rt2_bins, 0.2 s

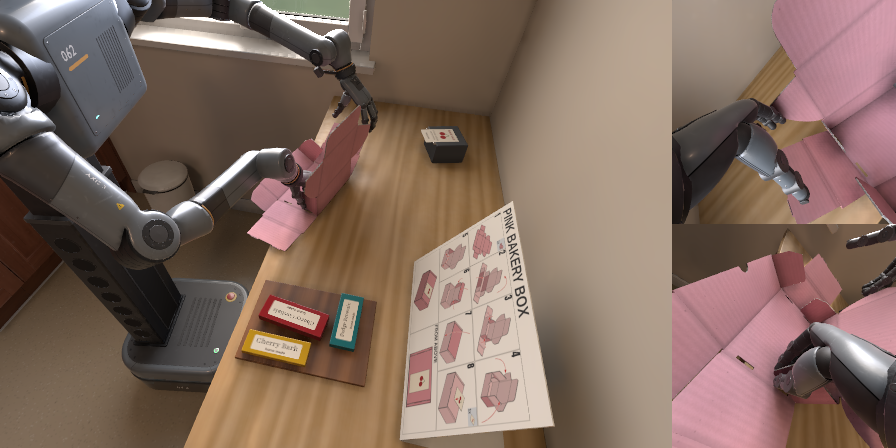R 489 102 868, 12 -12 -99, 45 89 -5, 0, tips 15 34 124, 24 51 122, 6 48 123, -13 50 121. L 615 330 1006, -12 5 -99, -88 45 13, 96, tips 17 13 122, 29 -104 124, 6 -107 124, -18 -107 121. Base. Camera 587 -649 1605, 0 67 -74, 100 4 3

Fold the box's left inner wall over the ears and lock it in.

0 128 128 128 128 128 128 255 128 128 128 128 128 128 128 128 128 128 128 128 137 141 117 132 138 128 0 128 128 128 128 128 128 128 128 128 128 128 128 128 128 128
